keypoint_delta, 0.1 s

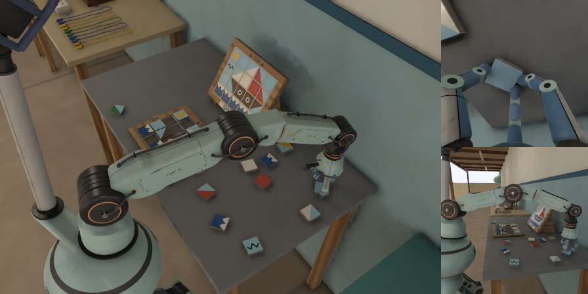R 364 1057 794, 1 100 0, 24 0 97, 37, tips 0 -52 146, 11 8 147, -11 8 147. Base. Camera 1074, 1 74 67, 100 -1 0

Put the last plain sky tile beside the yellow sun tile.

R500500500504499514496499486t500507499i497495498m503495497 B500500500
